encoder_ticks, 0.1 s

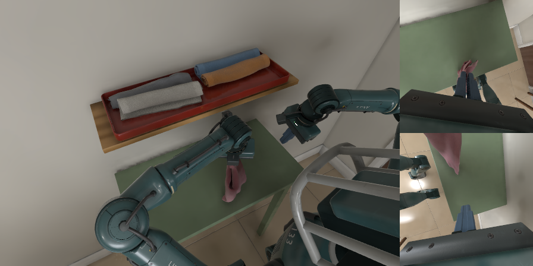R joints 128 48 -95 118 -67 90 -20, 382 -154 237, 23 9 -97, 97 1 23, 0. L joints 131 32 -100 111 116 -74 47, 395 43 235, 24 -21 -95, -53 -85 5, 5. Torso joints 250. Base. Camera 53 316 836, 60 -29 -75, -44 -90 -1
3506,2596,973,3391,1285,3069,1817,0,3541,2408,911,3315,3365,1202,2579,5,250,0,0,2048

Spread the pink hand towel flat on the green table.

3506,2596,973,3390,1286,3070,1817,0,3541,2408,911,3316,3365,1202,2579,5,250,0,0,2048
